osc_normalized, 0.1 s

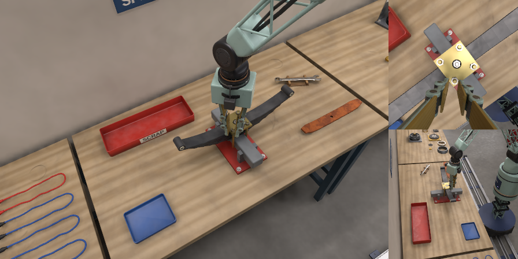R 714 196 175, 0 0 -100, -71 -70 0, 24. Base. Camera 224 538 960, 57 -23 -79, -48 -87 -9

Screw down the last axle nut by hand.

[0.023, -0.018, 0.001, 0.000, 0.000, 0.000, 0.73, 0.000, 0.000, 0.000]
